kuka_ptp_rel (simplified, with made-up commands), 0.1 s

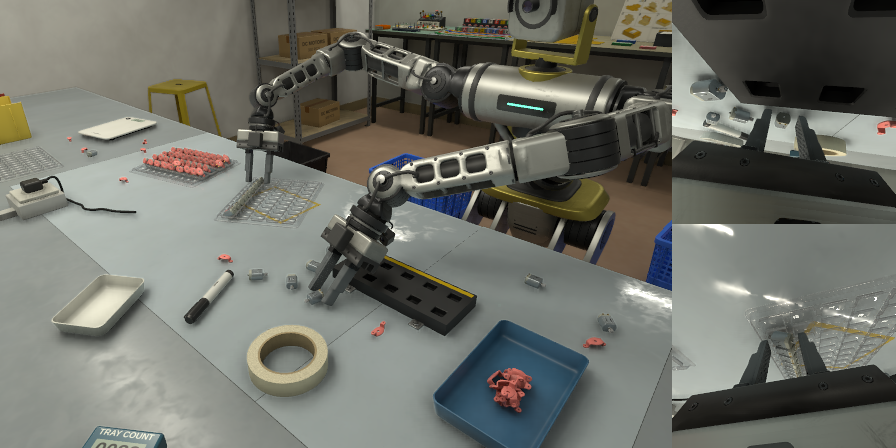R joints 22 103 -42 87 -56 54 128, 385 -549 24, 37 21 -91, -51 86 0, 39. L joints 95 -5 -113 63 66 -50 70, 609 -94 16, 62 -17 -77, 26 97 0, 34. Torso joints 242. Base. Camera 1046 352 486, -64 -60 -48, -68 73 -2

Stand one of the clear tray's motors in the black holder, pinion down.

R: GRIP(0.3)
L: GRIP(0.4)
